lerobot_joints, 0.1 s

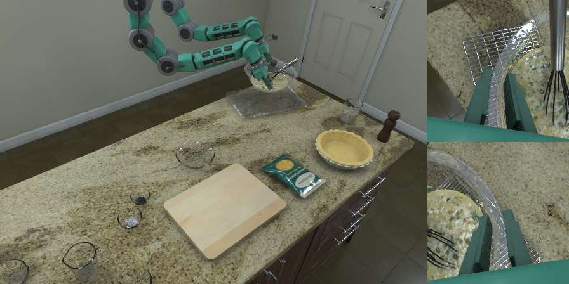R joints -13 -2 30 79 20 -85 -142, 602 -119 175, 58 5 -81, 1 -100 -5, 20. L joints -11 1 21 87 150 88 -12, 597 133 176, 58 -4 -81, 1 -100 6, 20. Torso joints 512. Base. Camera 534 -1553 994, -11 75 -65, 98 18 3
{"right_j1.pos": -12.8, "right_j2.pos": -1.6, "right_j3.pos": 29.6, "right_j4.pos": 79.2, "right_j5.pos": 19.8, "right_j6.pos": -85.5, "right_j7.pos": -141.7, "right_grip.pos": 19, "left_j1.pos": -11.5, "left_j2.pos": 1.4, "left_j3.pos": 20.7, "left_j4.pos": 86.9, "left_j5.pos": 150.0, "left_j6.pos": 87.6, "left_j7.pos": -12.4, "left_grip.pos": 19, "t1.pos": 511.9, "forward.pos": 0.0, "left.pos": 0.0, "turn_left.pos": 0.0}

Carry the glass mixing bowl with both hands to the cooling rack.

{"right_j1.pos": -13.1, "right_j2.pos": -1.3, "right_j3.pos": 29.9, "right_j4.pos": 79.5, "right_j5.pos": 18.9, "right_j6.pos": -86.0, "right_j7.pos": -141.9, "right_grip.pos": 0, "left_j1.pos": -12.3, "left_j2.pos": 1.8, "left_j3.pos": 21.0, "left_j4.pos": 86.8, "left_j5.pos": 148.1, "left_j6.pos": 87.9, "left_j7.pos": -12.2, "left_grip.pos": 0, "t1.pos": 512.6, "forward.pos": 0.0, "left.pos": 15.3, "turn_left.pos": 0.4}
